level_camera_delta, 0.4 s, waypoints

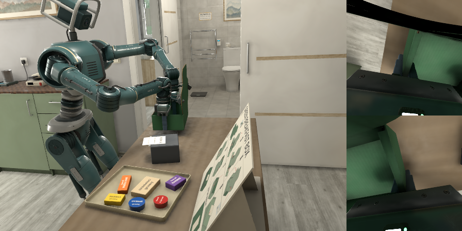R -68 475 1274, -2 100 0, -13 -1 -99, 9. L -22 470 1490, 0 100 1, -14 1 -99, 9. Base. Camera 522, -2 31 95, 100 6 0

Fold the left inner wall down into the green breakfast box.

R500499502501500499497 L499499497499500501491 B499452545
